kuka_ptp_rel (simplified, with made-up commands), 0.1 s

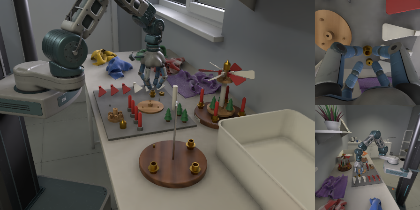R joints 15 -71 34 100 0 46 -20, 448 295 76, 0 0 -100, 24 97 0, 37, tips 0 -28 157, 28 0 158, 0 28 157, -28 0 157. Torso joints 582. Base. Camera 683 -854 563, -16 88 -45, 98 19 3

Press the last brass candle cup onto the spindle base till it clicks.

PTP_REL {A1 1.75, A2 -1.95, A3 2.01, A4 -1.18, A5 -0.01, A6 -0.86, A7 0.21}
GRIP(37.6)
SET_torso({t1 1.0})
